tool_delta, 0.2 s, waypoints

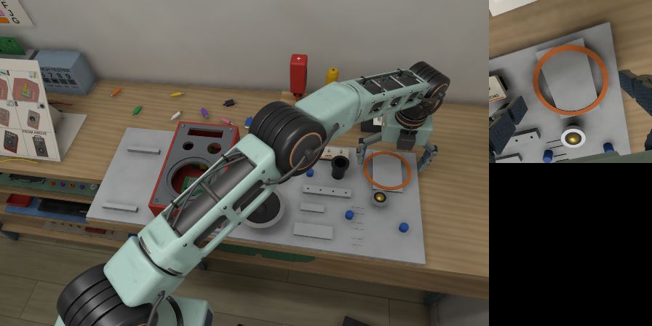R 304 812 535, -1 100 0, 98 1 -21, 136. Base. Camera 862, -7 82 57, 100 9 0

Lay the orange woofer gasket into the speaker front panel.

R500500499500500500500 B500500500
